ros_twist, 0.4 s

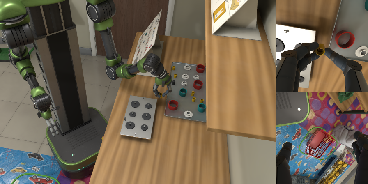R 174 -220 686, 34 0 -94, 94 0 34, 126, tips 0 -75 146, 12 74 147, -12 74 147. L 489 357 930, 0 1 -100, 64 76 1, 9, tips 0 12 145, 12 -15 147, -12 -11 146. Base. Camera 1244 -374 2012, -56 42 -72, 57 82 3

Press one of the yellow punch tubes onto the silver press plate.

right_twist: {linear: {x: 0.000, y: 0.000, z: 0.000}, angular: {x: 0.00, y: 0.00, z: 0.00}}
right_gripper: {position: 0.126}
right_thumb: {thumb_x: 0.000, thumb_y: 0.000, thumb_z: 0.000}
right_index: {index_x: 0.000, index_y: 0.000, index_z: 0.000}
right_middle: {middle_x: 0.000, middle_y: 0.000, middle_z: 0.000}
left_twist: {linear: {x: -0.016, y: -0.137, z: -0.029}, angular: {x: -0.01, y: 0.00, z: -0.54}}
left_gripper: {position: 0.000}
left_thumb: {thumb_x: 0.000, thumb_y: 0.000, thumb_z: 0.000}
left_index: {index_x: 0.000, index_y: 0.002, index_z: 0.000}
left_middle: {middle_x: 0.000, middle_y: 0.000, middle_z: 0.000}
cmd_vel: {linear: {x: 0.000, y: 0.000}, angular: {z: 0.000}}
